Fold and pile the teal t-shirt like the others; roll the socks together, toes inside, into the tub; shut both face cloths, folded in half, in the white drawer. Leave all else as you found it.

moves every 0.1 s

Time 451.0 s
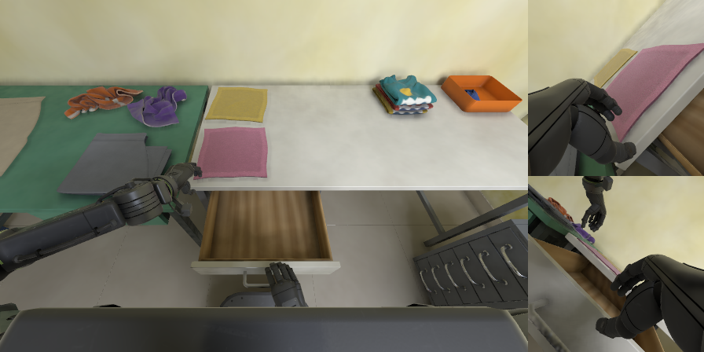C556 R504638270477577559473437572039t513514605i518565605m504566605r489565602l477567592e594610209 L447623331507595530480531407039t513487604i518436605m503435605r489434602l477433592e376581256 E500554

R509479525
R508481535 L500500501
R507483542 L500500502
R505484547e499511530 L500500505499499500500
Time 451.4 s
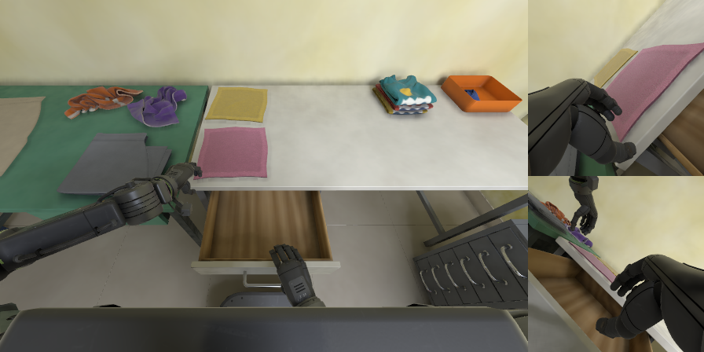C556 R506631280476577559472436571039t513514605i518565605m504566605r489565602l477567592e596610215 L447623332507595530480531407039t513487604i518436605m503435605r489434602l477433592e376581256 E500554

R503485550e496513535 L500499509
R499485553499502499500e488518540 L499499513498498501500
R496486556497504498500e480521543 L499499517498497501500
R492486558494506497500e470524549 L499499520497496501500
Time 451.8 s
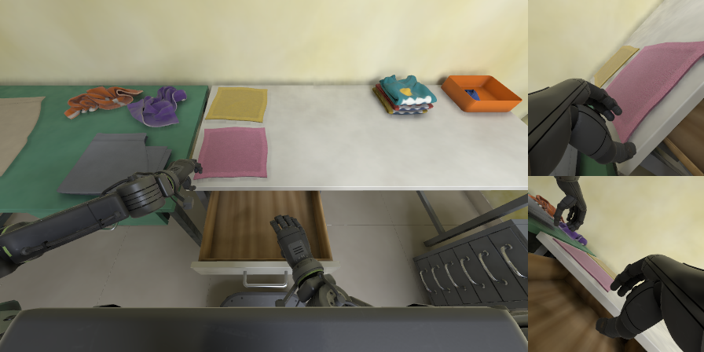C556 R507627297478578559472437573039t513514605i518565605m504566605r489565602l477567592e593616227 L447623335505596528481529406039t513487604i518436605m503435605r489434602l477433592e377582259 E500554

R489486560492508497500e462524554 L499500523496496501500
R487487561490509497500 L498499526496496501500
R487488560489510497500 L498499528496496501500
R488491558488509497500e447514547 L498499529496495501500
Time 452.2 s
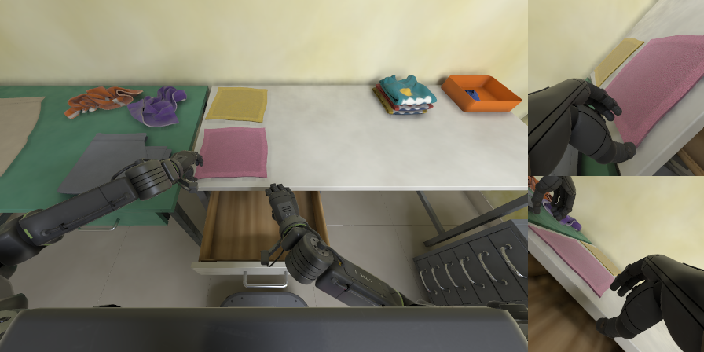C556 R503623317486584552478446581039t513514605i518565605m504566605r489565602l477567592e580623244 L446624344503597524486524404039t513487604i518436605m503435605r489434602l477433592e381585264 E500554

R489493555488508497500e444511538 L499499529495495500500
R490496554488507498500e448505536 L499499530495495500500
R492498554488507498500e455498541 L499499530495495500500
R493500554488508498500e461491546 L499499530495495501500
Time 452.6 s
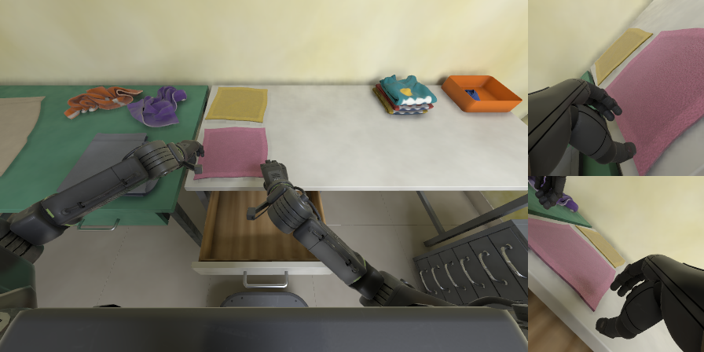C556 R500622335493591541484458589039t513514605i518565605m504566605r489565602l477567592e563625258 L446624353502598518491518402039t513487604i518436605m503435605r489434602l477433592e386587272 E500554

R493500554487508498500 L499499529495495501500
R493500553487508498500e461484543 L499499527495496501500
R493500552487507499500e451484534 L499499525496496501500
R494501549487506499500e445483526 L499499523496497500500
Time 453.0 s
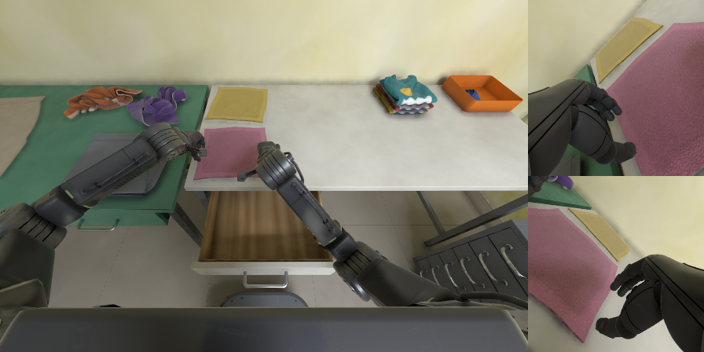C556 R498622350497596529490471595039t513514605i518565605m504566605r489566602l477567592e550621272 L445624361501599513495513401039t513487604i518436605m503435605r489434602l477433592e392588279 E500554

R495502545488506499500e446480523 L500499521496497500500
R496503540489505499500e456477524 L500499518496497500500
R497503535490504499500 L501500516
R498504529491503500500 L501501513497498501500
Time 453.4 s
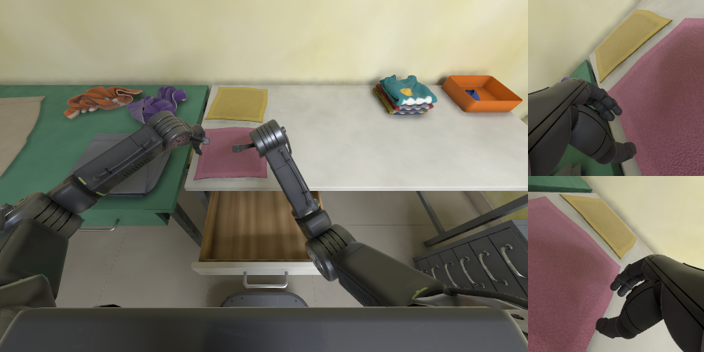C556 R496623366500599513496487599039t513514605i518565605m504566605r489565602l477567592e535614280 L445624369500600507499507400039t513487604i518436605m503435605r489434602l477433592e396587284 E500554

R499504524492502500500e494478526 L501502511497498500500
R500505519494501500500e501481523 L501504510497498500500
R502505516495501500500e505483521 L501506509497499500500
R502507513496501500500e505485517 L501507509
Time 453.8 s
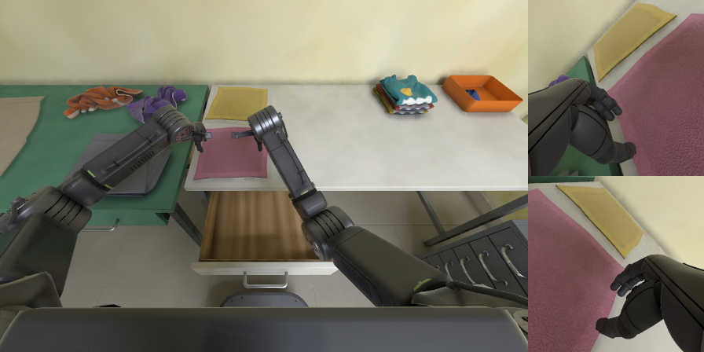C556 R495625374500600505497495600039t513514605i518565605m504566605r489565602l477567592e534607288 L445626373500600504501503400039t513487604i518436605m503435605r489434602l477433592e399587287 E500554

R502509511496501500500e505487514 L501507508498499500500
R502510508497500500500e505490511 L501507507498499500500
R502510505498500500500e505493508 L501507505498499500500
L501505503
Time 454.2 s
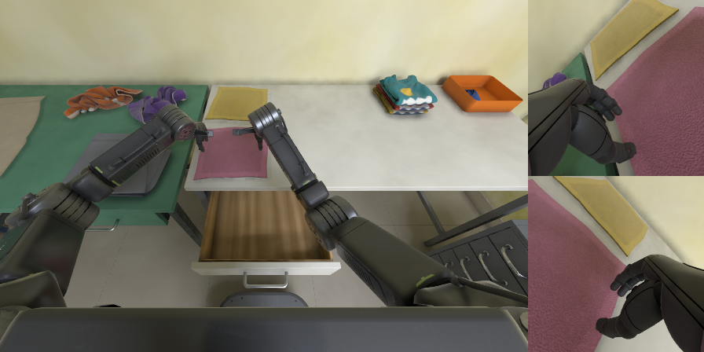C556 R495628377500600500498500600039t513514605i518565605m504566605r489565602l477567592e536604291 L445628375500600501502501400039t513487604i518436605m503435605r489434602l477433592e402588289 E500554

R501503500
hold
hold
R501503499 L501503499
R501506500e504498503 L501507499
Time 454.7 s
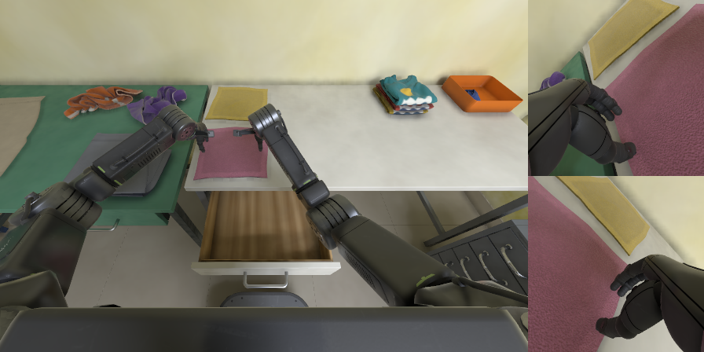C556 R495629377500600500498500600039t513514605i518565605m504566605r489565602l477567592e536604292 L445629376500600500502500400039t513487604i518436605m503435605r489434602l477433592e403588289 E500554

R501508500e507498504 L501510499
R501508500e508498504 L501511499501500500500
R501509499e507498503 L501511499
R501509498e506498503 L501510499502500500500
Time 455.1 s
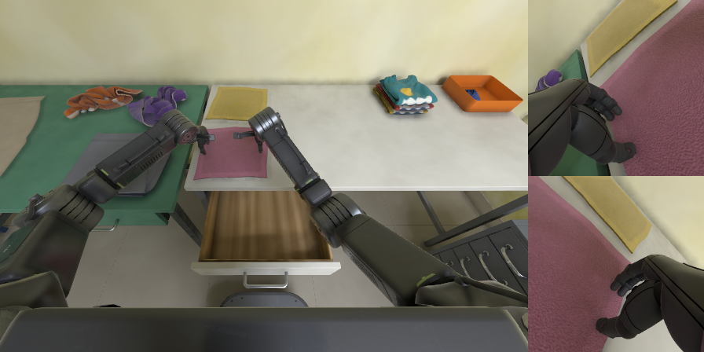C556 R495632377500600500498500600039t513514605i518565605m504566605r489565602l477567592e538603292 L445633376500600501502501400039t513487604i518436605m503435605r489434602l477433592e403589289 E500554

R502509498e506498503 L501510499
R501509499e505498503 L501510498
R501509499e505498503 L501507499501500500500
R501509499e504498503 L500504499
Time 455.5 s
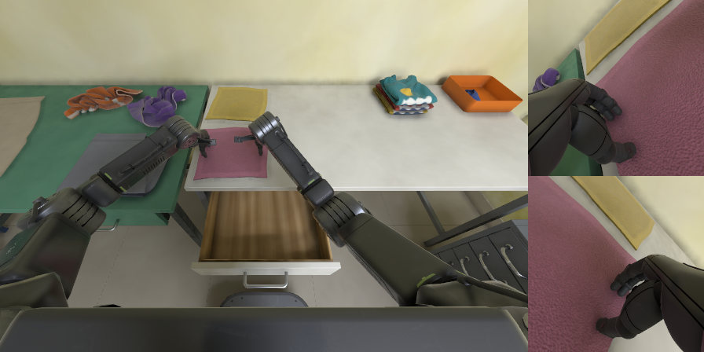C556 R495636377500600500498500600039t513514605i518565605m504566605r489565602l477567592e540603293 L445636376500600502502502400039t512487604i518436605m503435605r489434602l477433592e403591288 E500554

Re503498503 Li500499500
hold
Lt500500501
Rm499499501
Ri500499501 Lm500500501
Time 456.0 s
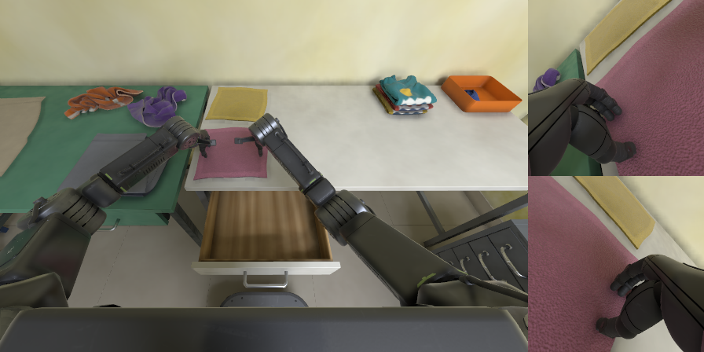C556 R495636378500600501498499600039t513514605i518565605m503565605r489565602l477567592e541603294 L445636376500600503502503400039t513486605i518435605m503435605r489434602l477433592e403591289 E500554

hold
Rt500505500i500495500m500495500r500495500l500495500 Lt500495500i500505500m500505500r500505500l500505500
Ri500494500
Ri500493500m500494500r500495500 Lm500506500l500505500
Rt500505500i500494500m500495500r500495500l500495500 Lt500494500i500505500m500505500r500505500l500505500
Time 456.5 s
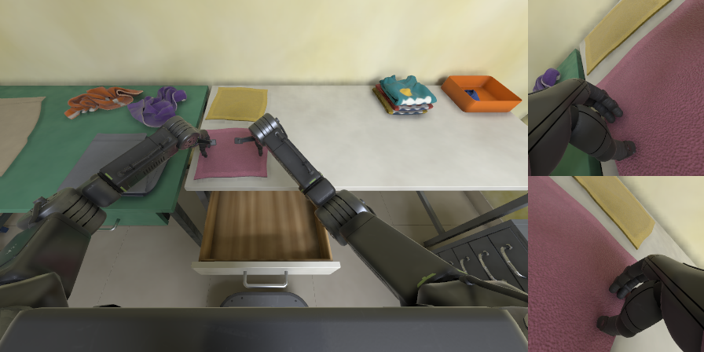C556 R495636378500600501498499600032t513517605i518561606m503561605r489561602l477562592e541603294 L445636376500600503502503400033t512485605i518439605m503439605r489439602l477437592e403591289 E500554

Rt500505500i500493500m500495500r500495500l500495500 Li500505500m500505500l500505500
Rt500505500i500493500m500495500r500495500l500495500 Lt500494500i500505500m500505500r500505500l500505500
Rt500505500i500493500m500495500r500495500l500495500 Lt500493500i500505500m500505500r500505500l500505500
Rt500506499i500492499m500495500r500495500l500495500 Lt500493499i500505500m500505500l500505500
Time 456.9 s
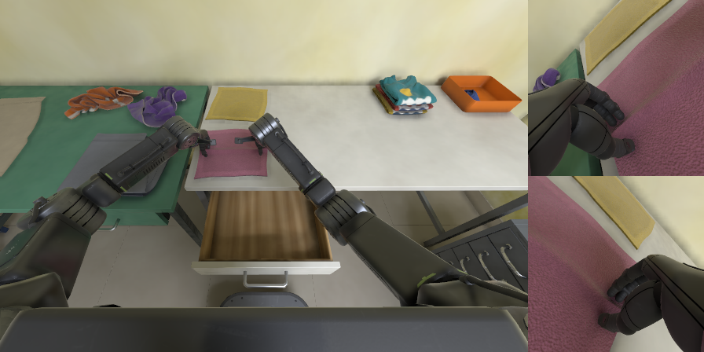C556 R495636378500600501498499600022t513520605i518554606m504555605r489555602l476557592e541603294 L445636376500600503502502400025t512482605i518444605m503445605r489444602l477443592e403591289 E500554

Rt500506499i500492499m500495500r500495500l500495500 Lt500492499i500505500m500505500r500505500l500505500
Rt500506499i500493499m500495500r500495500l501494500 Lt500493499i500506500m500505500r500505500l500505500
R501503499t500504500i500494500m500495500r500495500l501494500 Lt500494500i500506500m500505500l500505500
Rt500504500i500495500m500496500r500495500l500494500 Lt500495500i500506500m500505500r500505500l500505500
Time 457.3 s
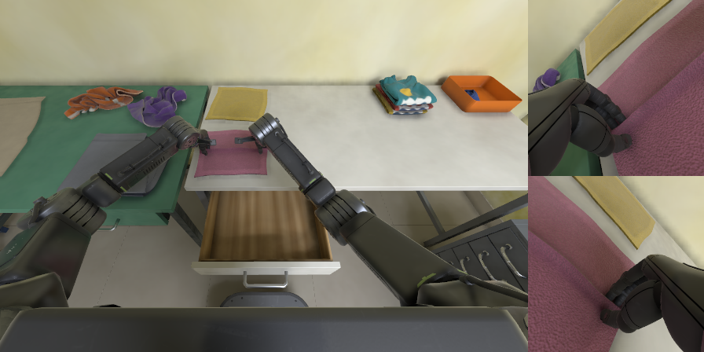C556 R495636378500600501498499600010t513525604i518547606m504549605r489549602l477550592e541603294 L445636376500600503502503400012t512475605i518451606m503450605r489450602l477449592e403591289 E500554

Rt500504500i500494499m500496500r500495500l500495500 Lt500495500i500506500m500505500r500505500l500505500
Rt500505500i500493499m500496500r500495500l500495500 Lt500494500i500506500m500505500r500505500l500505500
Rt500506500m500496500r500494500l500494500 Lt500493500i500507499m500505500r500505500l500505500
Rt500507499i500495498m500495500r500494500l500494500 Lt500492499i500507498m500506499r500505500l501506500
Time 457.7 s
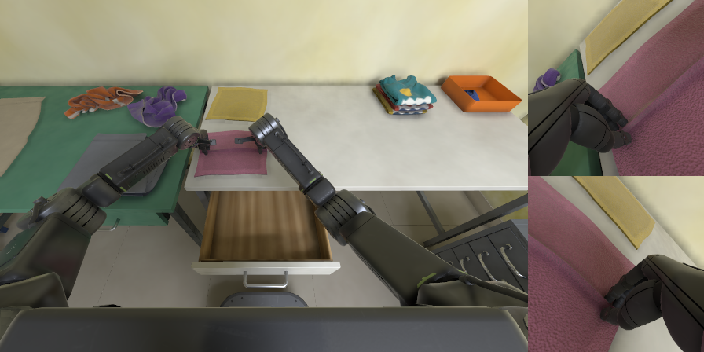C556 R495636378500600501498499600005t513526605i518543606m504545605r489543602l477544592e541603294 L445636377500600503502503400006t512473606i518455606m503455606r489455602l476455592e403591289 E500554

Rt500502499i500495498m500495500r500495500 Lt500497499m500506499r500505500
Ri499499500m500494500 Li499503499m500507499r501505500
Rm500494499 Lt501487496i499506497m500503498
Rt500512498i499497499m500499499 Lt502479494i499509496m500504497l500501500
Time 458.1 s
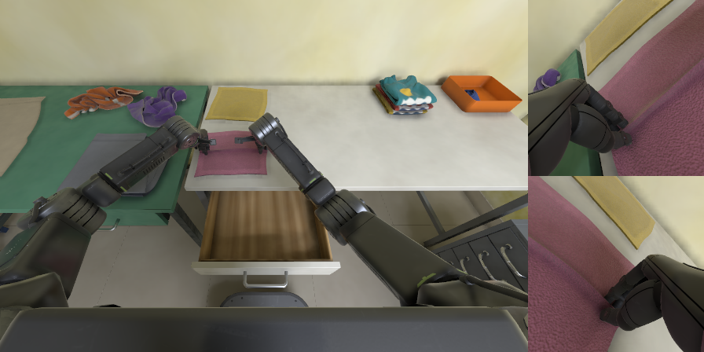C556 R495636378500600501498499600004t513525605i518543606m504542606r489539603l476539592e541603294 L445636377500600503502503400004t512474606i518458606m503458606r489460603l477460592e403591289 E500554

Rt501519495i499493497m500498498 Lt503474491i499512495m501504497
Rt502524492i499490496m500497497 Lm501505497
Ri499489495m500495497
Rt502522492i499488495 Lt501476491m500506497
